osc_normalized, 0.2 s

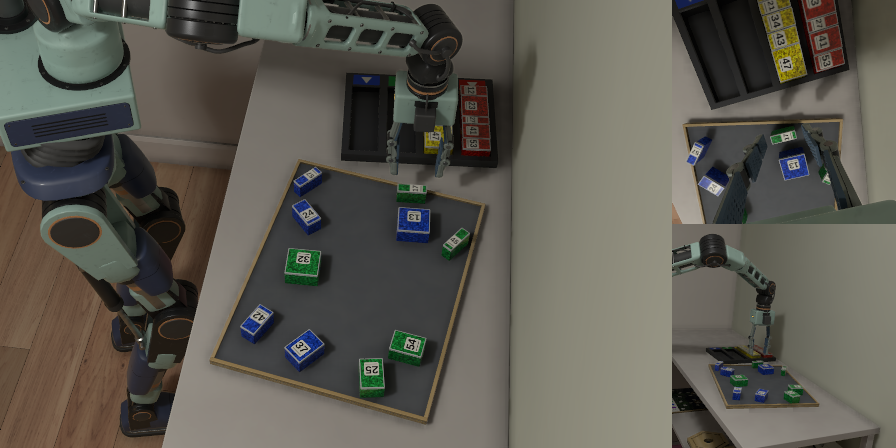R 535 -254 87, 0 0 -100, 95 -32 0, 62. Base. Camera 113 -1249 1288, 17 59 -79, 97 -25 2

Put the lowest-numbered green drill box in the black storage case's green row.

[-0.042, -0.053, -0.037, -0.005, 0.000, -0.006, 0.10, 0.000, 0.000, 0.000]
